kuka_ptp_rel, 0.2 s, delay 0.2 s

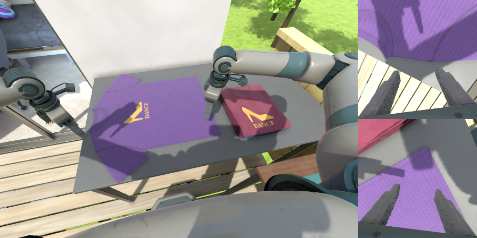R joints 77 51 -85 122 80 -90 18, 503 -246 943, 0 0 -100, -79 62 1, 70. L joints 84 62 -94 117 83 -83 4, 514 340 943, 0 0 -100, -79 -61 1, 70. Torso joints 759. Base. Head -12 55. Camera 123 -15 1473, 56 -12 -82, -21 -98 0

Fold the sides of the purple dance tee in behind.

R: PTP_REL {A1 -1.31, A2 0.66, A3 -0.90, A4 -2.05, A5 -1.47, A6 1.98, A7 -8.76}
R: GRIP(58.0)
L: PTP_REL {A1 -1.68, A2 -0.83, A3 -0.65, A4 -1.52, A5 -1.57, A6 1.97, A7 -6.68}
L: GRIP(58.0)
